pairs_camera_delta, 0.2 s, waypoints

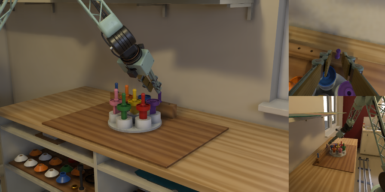R 42 -39 1586, 38 51 77, 84 16 -52, 32. Base. Camera 1423, 0 -96 -27

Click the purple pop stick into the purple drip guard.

position x=+8 y=+11 z=+10 rotation rx=-0.1 ry=+1.3 rz=-0.7 | base forward=+0 left=+0 turn_left=+0.0
